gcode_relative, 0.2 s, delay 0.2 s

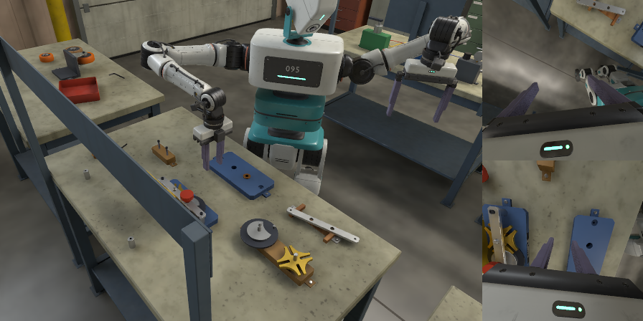R 398 -224 76, -3 -3 -100, -79 61 0, 46. L 296 393 313, 0 0 -100, 0 -100 0, 128. Base. Camera 1364 60 862, -78 -15 -61, -21 98 3

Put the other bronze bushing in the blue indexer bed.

T1 G91 G1 X7.4 Y-48.5 Z-0.4 A-0.4 B0.4 C-4.1 S46.0
